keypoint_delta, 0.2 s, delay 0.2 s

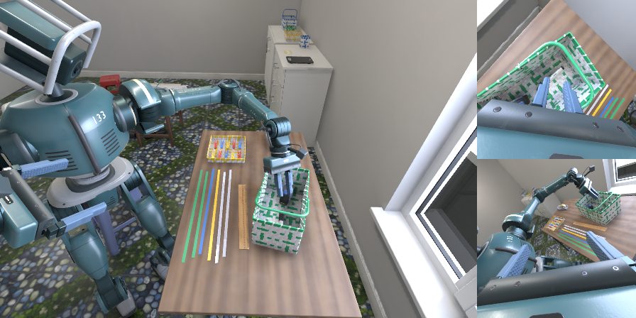R -293 331 326, 46 36 81, 72 38 -57, 110. L 158 590 568, 15 89 -44, -90 -6 -43, 27. Camera 770, 1 63 78, 100 -1 0

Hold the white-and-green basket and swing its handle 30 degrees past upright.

R500500500 L487495480525495493510502515
